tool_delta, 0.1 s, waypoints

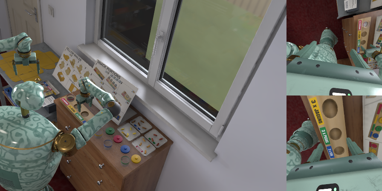R -184 1354 1367, 0 100 1, 73 0 69, 76. L -516 1073 1322, 0 100 0, 95 0 32, 110. Base. Camera 2404, 10 65 75, 99 -16 0

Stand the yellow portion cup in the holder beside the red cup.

R404494501501498499500 L500500500501500500500 B500500500
